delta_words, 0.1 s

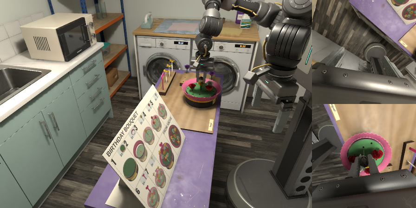R 213 569 1040, 3 99 10, -96 0 28, 23. L 293 391 500, 0 100 0, -11 0 99, 110. Camera 739, -2 57 82, 100 4 0

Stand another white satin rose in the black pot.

R right 2 down 10 close 2 L right 0
